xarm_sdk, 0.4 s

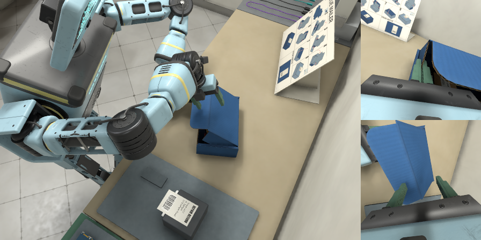R 524 32 212, 41 2 -91, 91 4 41, 75. L 518 164 104, 97 9 -25, 11 -99 8, 2. Base. Camera 551 -598 1072, -11 53 -84, 98 18 -2
right.set_servo_cartesian([523.5, 31.9, 212.2, 155.7, 0.1, 92.5])
right.set_gripper_position(582)
left.set_servo_cartesian([518.0, 163.6, 104.3, 163.1, -75.0, 22.6])
left.set_gripper_position(17)
base.move(0.0, 0.0, 0.0)

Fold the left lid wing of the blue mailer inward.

right.set_servo_cartesian([521.1, 60.6, 194.6, 155.4, 0.1, 92.5])
left.set_servo_cartesian([512.4, 165.4, 102.7, 169.7, -74.5, 15.1])
left.set_gripper_position(156)
base.move(0.0, 0.1, 0.0)
